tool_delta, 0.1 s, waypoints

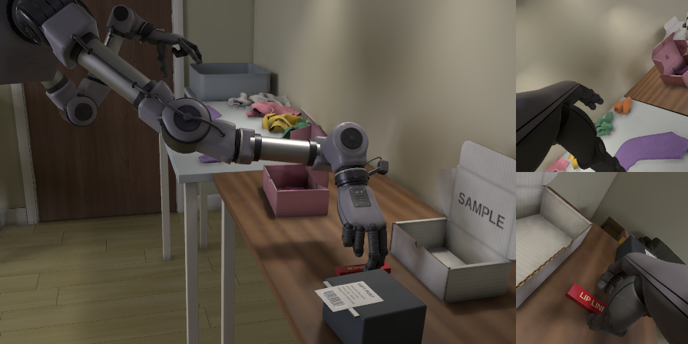R 217 475 901, -1 100 0, 24 0 -97, 42, tips 15 18 124, 23 76 125, 5 75 125, -11 40 66, -27 38 60. L -235 234 1687, 40 91 -3, -91 41 7, 96, tips 15 12 123, 26 -105 124, 5 -107 125, -11 -40 66, -27 -37 59. Base. Camera 508, 1 32 95, 100 -3 0

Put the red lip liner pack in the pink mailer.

R499498510500500502492t500504500i500496500m500496500r500500500l500501500 L499500501500500501500t500500500i500500500m500500501r500499499l500500499 B500500500
